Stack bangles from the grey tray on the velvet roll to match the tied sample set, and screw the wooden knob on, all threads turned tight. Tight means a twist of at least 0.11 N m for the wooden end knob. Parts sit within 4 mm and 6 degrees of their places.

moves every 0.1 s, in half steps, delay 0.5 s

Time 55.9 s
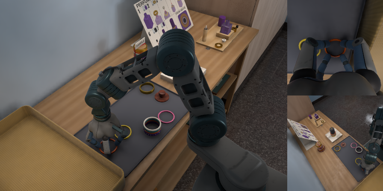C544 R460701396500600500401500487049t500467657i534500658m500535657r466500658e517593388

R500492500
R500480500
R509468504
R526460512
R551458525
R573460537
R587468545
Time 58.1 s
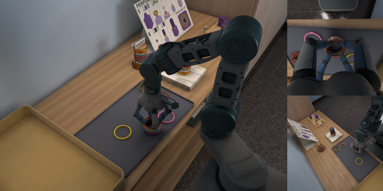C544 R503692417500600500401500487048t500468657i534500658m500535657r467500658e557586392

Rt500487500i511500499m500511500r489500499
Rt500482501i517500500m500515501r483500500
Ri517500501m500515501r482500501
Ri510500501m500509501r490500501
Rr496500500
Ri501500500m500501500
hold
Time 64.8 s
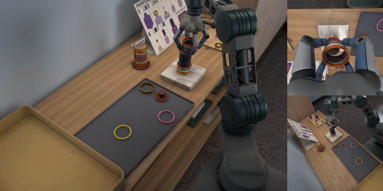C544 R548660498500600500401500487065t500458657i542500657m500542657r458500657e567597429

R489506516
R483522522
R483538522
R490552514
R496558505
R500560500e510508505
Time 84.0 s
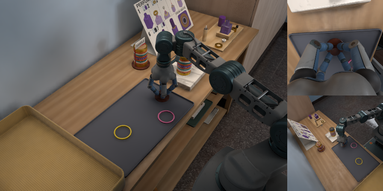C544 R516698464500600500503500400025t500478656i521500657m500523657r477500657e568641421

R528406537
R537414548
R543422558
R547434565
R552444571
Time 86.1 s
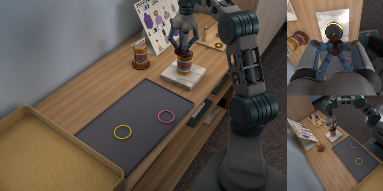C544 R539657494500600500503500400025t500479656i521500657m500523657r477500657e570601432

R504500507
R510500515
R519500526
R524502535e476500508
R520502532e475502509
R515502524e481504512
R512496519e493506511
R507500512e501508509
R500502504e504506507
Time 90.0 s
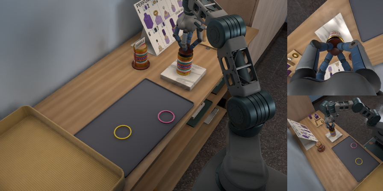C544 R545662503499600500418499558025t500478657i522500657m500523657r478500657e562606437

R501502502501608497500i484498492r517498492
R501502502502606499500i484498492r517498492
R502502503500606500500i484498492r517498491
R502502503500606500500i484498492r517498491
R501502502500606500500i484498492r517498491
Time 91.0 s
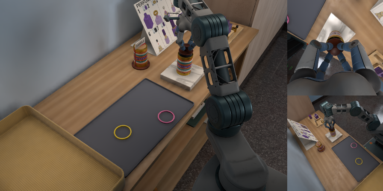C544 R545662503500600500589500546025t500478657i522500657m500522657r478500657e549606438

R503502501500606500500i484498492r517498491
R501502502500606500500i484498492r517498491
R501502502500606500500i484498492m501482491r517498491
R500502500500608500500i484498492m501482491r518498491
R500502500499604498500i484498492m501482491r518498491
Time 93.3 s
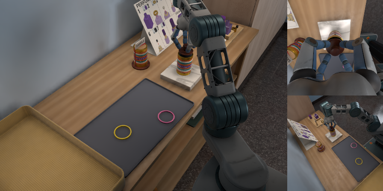C544 R545662503500600500507500400048t500466657i533500657m500534657r466500657e548606438

R499500498500386500500e507498500
R499500498500386500500
R502500499500388500500
R498498501500388500500
R498500501500386500500
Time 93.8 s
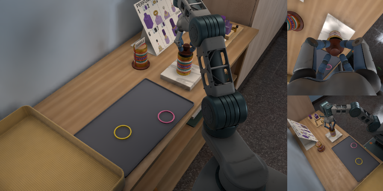C544 R545662503500600500582500443048t500466658i533500658m500534657r466500658e547606438

R502500499500386500500
R500500500500388500500
R499500498500388500500
R502502499500386500500
R500502500499386498500e515498502
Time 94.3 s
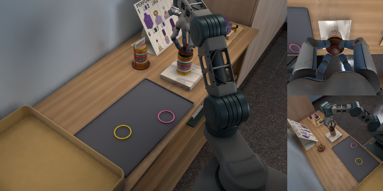C544 R545662503500600500595500532048t500467658i533500658m500534657r466500658e549606437

R499500498499388498500
R502500499500388500500
R499500498498386501500
R499502498500386500500
R502500499500388500500
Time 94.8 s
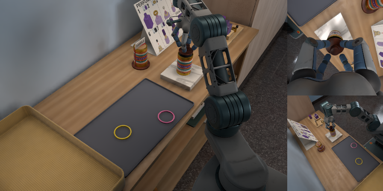C544 R545662503500600500520499598048t500467658i533500658m500534657r466500658e550606438

R500500500500388500500
R498498501500388500500
R500498500500388500500
R502498499498388501500
R500498500498388501500
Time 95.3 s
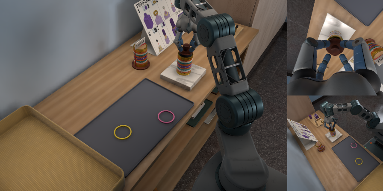C544 R545662503500600501426500567048t500467658i533500658m500534657r466500658e556606437

R499498503501388502500
R499496503501392502500
R501496502501406502500
R501496502500416500500
R501496502500414500500
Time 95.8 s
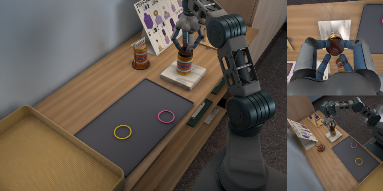C544 R545663503501600500404500471048t500467658i533500658m500534657r466500658e564606436

R499498503500402500500e509496511
R498500501500392500500
R496504498498388501500
R501502497499412503500
R501502497501456502500
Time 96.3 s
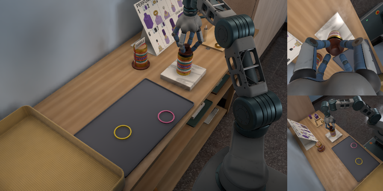C544 R545662503500600500471500404048t500467658i533500658m500534657r466500658e570606436

hold
hold
hold
hold
hold
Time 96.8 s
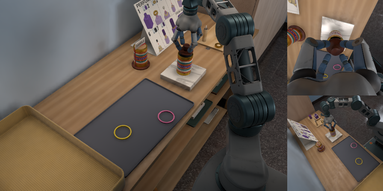C544 R545662503500600500540500409048t500467658i533500658m500534657r466500658e571606438

Rt500513500i488500500m500489501r513500500
Ri487500500
Rt500513500i487500500m500488500r513500500
Rt500501499i494500499
R500500500t500503499i497500499m500498499r503500499
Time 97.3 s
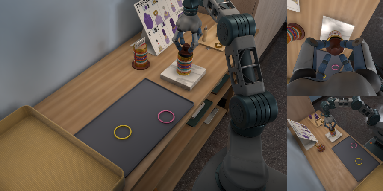C544 R545662503500600500540500408048t500467658i533500658m500534657r466500658e571606438

Rt500509496i487500494m500489495r512500494
Rt500516493i478500489m500480490r521500489
Rt500520490i471500484m500473485r528500484
Ri472500484
hold
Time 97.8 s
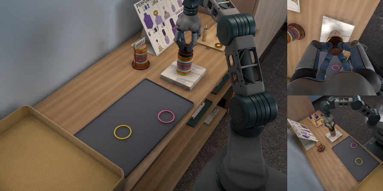C544 R545662503500600500540500408028t500476658i524500659m500524658r477500659e571606438

Rt500518491
Rm500475486
R500500500500524500500
R500500500500568500500
R500500500500602500500
R500500500500612500500
R500500500500608500500
R499500498500600500500
R500500500500594500500e492506498
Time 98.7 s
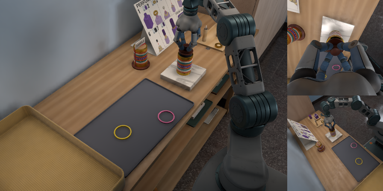C544 R545662503500600500528500404025t500479658i522500658m500522657r478500658e571606438

R500500500500598500500
R499500498500606500500
R499500498500612500500
R499500498500612500500e471502502
R499500498500612500500
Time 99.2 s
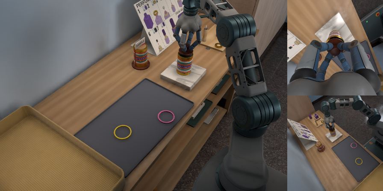C544 R545662503500600500437500422025t500478658i522500658m500522657r478500658e570606436

R499500498500612500500
R499500498500612500500
R500500500499612498500
R498500501499612498500
R498500501500612500500
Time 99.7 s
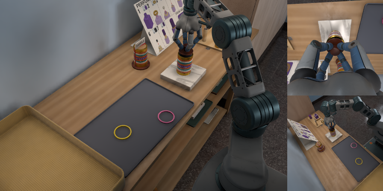C544 R545662503500600500401500510025t500479658i522500658m500522657r478500658e564607436

R500500500500612500500
R500500500500612500500
R498500501501612497500
R500500500499612498500
R500500500500612500500
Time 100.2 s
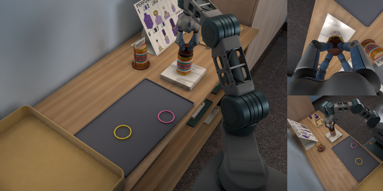C544 R545662503500600500458500591025t500478658i522500658m500522657r478500658e556606438

R500500500500614500500
R500500500502614499500
R500500500502614499500
R500500500500612500500
R500500500500612500500
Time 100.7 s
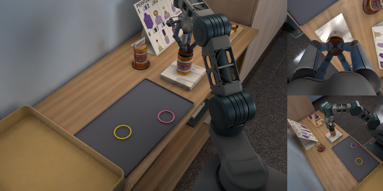C544 R545663503500600499565501576025t500479658i522500658m500522657r478500658e550606438

R500500500500614500500
R500500500500614500500
R500500500500612500500i473499484r527499484
R500500500500612500500
R500500500500614500500
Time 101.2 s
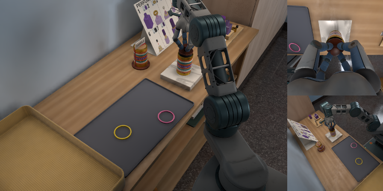C544 R545663503500600500599500483025t500479658i522500658m500522657r478500658e548606438

R500500500500606500500i473499484r527499484
R500500500500568500500i473499484r527499484
Ri473499484r527499484
Ri473499484r527499484
Ri473499484r527499484
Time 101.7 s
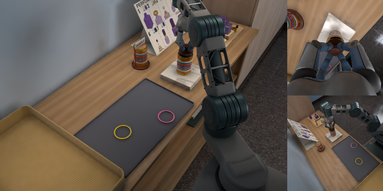C544 R545663503499600500545500411024t500479658i522500658m500522657r479500658e547607438

Ri473499484r527499484
Rt500509496i486499493m500487494r515499493
Rt500501500i500500501m500501500r500500501
Rt500498500i502500500m500502500r498500500
Rt500496500i504500500m500504500r496500500
Rt500490500i510500499m500510500r490500499
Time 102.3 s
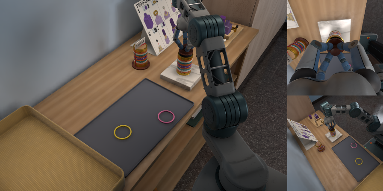C544 R545663503499600500506500400025t500478658i523500658m500523658r478500658e547607438

Rt500488499i511500499m500511500r488500499
Rt500492499i507500499m500507499r492500499
Rt500498500m500502500
Rt500501500r500500499
Rr501500500
R500500500500476500500
R500500500500432500500
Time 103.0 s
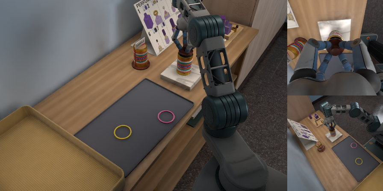C544 R545663503499600500507500400047t500467658i533500658m500533658r467500658e547607438

R500500500500400500500
R499498498500388500500
R499498498500386500500e506498499
R500500500500386500500
R503500501500388500500
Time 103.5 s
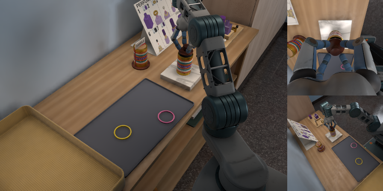C544 R545663503499600500528500404048t500466657i534500657m500534658r467500657e547607438

R500500500500388500500
R499500498500386500500
R500500500500386500500
R500500500500388500500e508500502
R500500500500388500500
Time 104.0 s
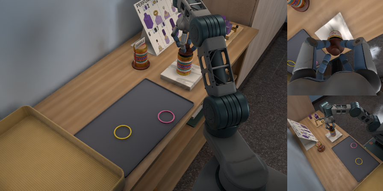C544 R545663503500600500597500475048t500466657i534500657m500534658r467500657e548606438

R502500499500386500500
R499500498500386500500
R499502498500386500500
R502502499499388498500
R500500500499388498500
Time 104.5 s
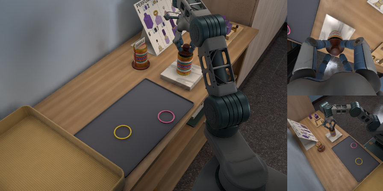C544 R545663503500600500563500577048t500466657i534500657m500534658r467500657e549606438

R499500498498388501500e532502499
R502500499498388501500
R503500501500388500500
R498498501500386500500
R498498501500386500500
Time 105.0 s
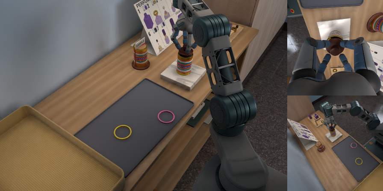C544 R545663503501600501475500597048t500466657i534500657m500534658r467500657e552606438

R503498501499388503500
R500498500499388503500
R501498502501388502500
R498498501500388500500
R501498502500394500500
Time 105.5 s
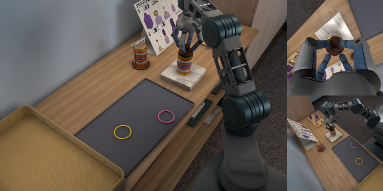C544 R545663503501600500404501527048t500466657i534500657m500534658r467500657e561606436

R499496503500404500500
R501496502501412502500
R501496502501406502500
R500500500500396500500
R500504500500390500500
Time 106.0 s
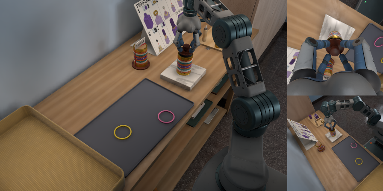C544 R545663503500600500427500432048t500466657i534500657m500534658r467500657e568605435

R502504499498392501500
R501502497498428501500e494490509
hold
hold
hold
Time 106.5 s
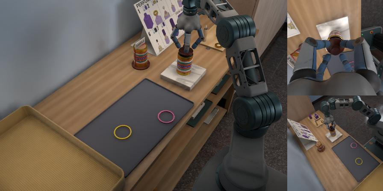C544 R545663503500600500519500402048t500466657i534500657m500534658r467500657e571607438

R497500499
R500500500500500500500
Rt500510500i490500500m500488499r511500500
Rt500512500i489500500m500487499r512500500
Rt500512500i489500500m500487500r512500500
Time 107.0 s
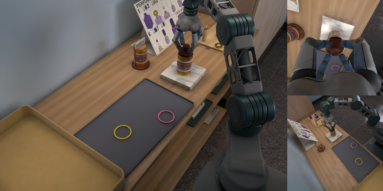C544 R545663503500600500540500408048t500466657i534500657m500534658r467500657e571606439

Rt500505500i490500500m500495500r505500500
Rt500499500i495500500m500501500r500500499
Rt500507496i493500496m500490495r510500495
Rt500514493i484500491m500481490r520500490
Rt500516492i480500488m500477488r524500488
